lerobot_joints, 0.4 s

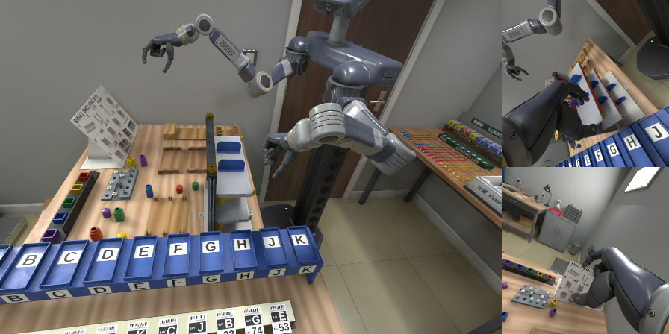R joints -35 85 38 61 -48 -70 6, 725 -80 1319, 40 8 -91, 90 -22 38, 36, tips 15 11 124, 23 82 126, 6 40 64, -10 40 66, -22 40 59. L joints 85 84 -63 76 118 -104 -100, 408 435 1189, 33 -2 -94, 9 100 1, 50, tips 15 -14 124, 23 -79 125, 6 -79 126, -10 -40 66, -21 -39 59. Torso joints 683. Base. Camera 653 938 1610, -26 -75 -61, -96 26 10
{"right_j1.pos": -34.5, "right_j2.pos": 84.9, "right_j3.pos": 38.1, "right_j4.pos": 61.2, "right_j5.pos": -48.0, "right_j6.pos": -70.2, "right_j7.pos": 6.2, "right_grip.pos": 37, "right_thumb_x.pos": 14.9, "right_thumb_y.pos": 10.9, "right_thumb_z.pos": 124.5, "right_index_x.pos": 23.4, "right_index_y.pos": 82.5, "right_index_z.pos": 125.6, "right_middle_x.pos": 5.5, "right_middle_y.pos": 40.4, "right_middle_z.pos": 63.6, "right_ring_x.pos": -10.1, "right_ring_y.pos": 40.1, "right_ring_z.pos": 66.0, "right_little_x.pos": -21.7, "right_little_y.pos": 39.5, "right_little_z.pos": 59.3, "left_j1.pos": 84.5, "left_j2.pos": 84.0, "left_j3.pos": -62.9, "left_j4.pos": 76.0, "left_j5.pos": 118.4, "left_j6.pos": -104.2, "left_j7.pos": -100.1, "left_grip.pos": 52, "left_thumb_x.pos": 15.2, "left_thumb_y.pos": -14.2, "left_thumb_z.pos": 124.4, "left_index_x.pos": 23.4, "left_index_y.pos": -78.9, "left_index_z.pos": 125.4, "left_middle_x.pos": 6.2, "left_middle_y.pos": -79.0, "left_middle_z.pos": 125.6, "left_ring_x.pos": -10.1, "left_ring_y.pos": -40.4, "left_ring_z.pos": 65.9, "left_little_x.pos": -21.4, "left_little_y.pos": -38.9, "left_little_z.pos": 59.4, "t1.pos": 683.3, "forward.pos": 0.0, "left.pos": 0.0, "turn_left.pos": 0.0}

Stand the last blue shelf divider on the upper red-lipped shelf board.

{"right_j1.pos": -34.4, "right_j2.pos": 85.2, "right_j3.pos": 38.1, "right_j4.pos": 61.0, "right_j5.pos": -48.1, "right_j6.pos": -70.4, "right_j7.pos": 6.2, "right_grip.pos": 36, "right_thumb_x.pos": 15.2, "right_thumb_y.pos": 11.0, "right_thumb_z.pos": 124.4, "right_index_x.pos": 23.3, "right_index_y.pos": 82.3, "right_index_z.pos": 125.7, "right_middle_x.pos": 5.5, "right_middle_y.pos": 39.8, "right_middle_z.pos": 63.6, "right_ring_x.pos": -10.2, "right_ring_y.pos": 40.0, "right_ring_z.pos": 65.4, "right_little_x.pos": -21.1, "right_little_y.pos": 39.3, "right_little_z.pos": 58.6, "left_j1.pos": 81.3, "left_j2.pos": 89.7, "left_j3.pos": -69.2, "left_j4.pos": 61.6, "left_j5.pos": 121.9, "left_j6.pos": -108.6, "left_j7.pos": -114.1, "left_grip.pos": 52, "left_thumb_x.pos": 14.5, "left_thumb_y.pos": -14.5, "left_thumb_z.pos": 124.4, "left_index_x.pos": 23.6, "left_index_y.pos": -78.6, "left_index_z.pos": 125.3, "left_middle_x.pos": 6.3, "left_middle_y.pos": -79.0, "left_middle_z.pos": 125.6, "left_ring_x.pos": -10.1, "left_ring_y.pos": -40.4, "left_ring_z.pos": 66.0, "left_little_x.pos": -21.1, "left_little_y.pos": -39.0, "left_little_z.pos": 59.3, "t1.pos": 681.1, "forward.pos": 0.0, "left.pos": 0.1, "turn_left.pos": 0.0}
